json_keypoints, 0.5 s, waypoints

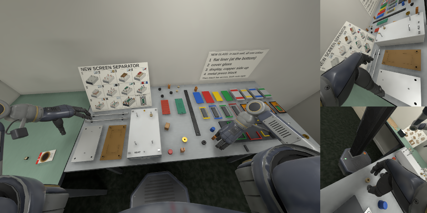R 273 -364 46, 0 0 -100, -49 87 0, 39, tips 14 20 124, 24 74 126, 7 74 125, -10 40 66, -21 39 60. L 391 359 173, 0 0 -100, -64 77 0, 96, tips 15 12 123, 21 -106 124, 4 -106 125, -13 -107 122, -28 -104 102. Base. Head -6 52. Camera 107 -8 622, 62 -6 -78, -10 -99 0
{"right": {"points": [272.6, -364.5, 165.9, 287.5, -390.2, 46.0, 258.6, -338.7, 45.9], "thumb": [14.4, 19.8, 124.1], "index": [23.9, 73.9, 125.8], "middle": [6.5, 73.9, 125.5], "ring": [-9.8, 40.0, 65.9], "little": [-21.5, 38.7, 59.9]}, "left": {"points": [391.3, 358.7, 293.2, 354.0, 403.5, 173.3, 428.3, 314.5, 173.0], "thumb": [15.1, 12.0, 123.1], "index": [21.1, -105.7, 124.2], "middle": [4.0, -106.2, 125.3], "ring": [-12.5, -106.9, 121.5], "little": [-28.1, -104.4, 102.2]}, "base": [0.0, 0.0, 0.000], "head": [-0.101, 0.900]}

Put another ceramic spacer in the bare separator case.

{"right": {"points": [272.5, -362.4, 150.1, 284.6, -383.0, 30.1, 261.3, -341.6, 30.0], "thumb": [15.4, 24.8, 124.1], "index": [23.9, 65.6, 125.8], "middle": [6.5, 67.8, 125.5], "ring": [-9.8, 39.9, 65.8], "little": [-21.3, 38.6, 60.0]}, "left": {"points": [391.3, 358.7, 293.2, 353.9, 403.5, 173.3, 428.3, 314.4, 173.1]}, "base": [-0.2, 0.0, 0.000]}
